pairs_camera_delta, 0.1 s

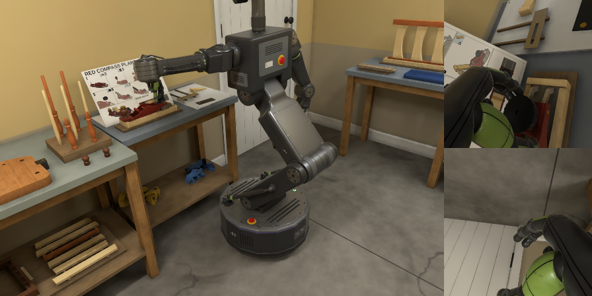R 370 -57 2169, -12 -51 86, -13 86 49, 70, tips 15 5 124, 24 89 125, 6 90 126, -10 40 66, -22 39 60. L -332 -264 1756, 7 89 46, -12 46 -88, 62, tips 15 -8 125, 24 -85 125, 6 -85 125, -10 -40 65, -21 -39 58. Base. Camera 1443, -7 -88 -48

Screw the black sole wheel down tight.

R: position x=+0 y=+0 z=+0 rotation rx=-0.1 ry=+0.0 rz=+0.0 grip=-1 thumb thumb_x=+0 thumb_y=+0 thumb_z=+0 index index_x=+0 index_y=+0 index_z=+0 middle middle_x=+0 middle_y=+0 middle_z=+0 ring ring_x=+0 ring_y=+0 ring_z=+0 little little_x=+0 little_y=+0 little_z=+0 | L: position x=+1 y=-1 z=+0 rotation rx=-1.2 ry=-15.8 rz=-8.6 grip=-1 thumb thumb_x=+0 thumb_y=+0 thumb_z=+0 index index_x=+0 index_y=+0 index_z=+0 middle middle_x=+0 middle_y=-1 middle_z=+0 ring ring_x=+0 ring_y=+0 ring_z=+0 little little_x=+0 little_y=+1 little_z=+1
